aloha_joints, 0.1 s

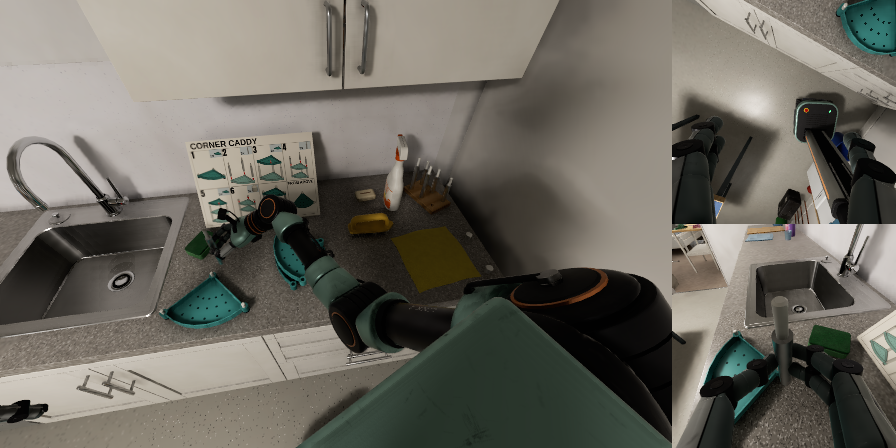R joints 31 -9 66 40 -67 27, 675 5 148, 41 71 -57, 87 -50 0, 9, tips 0 -14 145, 12 13 147, -12 12 146. L joints -15 129 129 -68 55 -53, 380 352 305, 0 0 -100, 0 -100 0, 126, tips 0 75 145, 12 -74 147, -12 -74 147. Torso joints 889. Base. Head -32 48. Camera 121 -40 739, 57 -36 -74, -53 -85 0
[-0.258, 2.246, 2.252, -1.184, 0.953, -0.923, 1.00, 0.000, 0.075, 0.145, 0.012, -0.074, 0.147, -0.012, -0.074, 0.147, 0.546, -0.158, 1.146, 0.697, -1.178, 0.465, 0.07, 0.000, -0.014, 0.145, 0.012, 0.013, 0.147, -0.012, 0.012, 0.146, 0.889, 0.000, 0.000, 0.000, -0.558, 0.837]

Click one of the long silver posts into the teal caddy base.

[-0.258, 2.247, 2.253, -1.183, 0.952, -0.923, 1.00, 0.000, 0.075, 0.145, 0.012, -0.074, 0.147, -0.012, -0.074, 0.147, 0.672, -0.192, 0.903, 0.734, -1.160, 0.328, 0.00, 0.000, 0.013, 0.129, 0.012, -0.009, 0.136, -0.012, -0.008, 0.136, 0.889, 0.000, 0.000, 0.000, -0.556, 0.837]
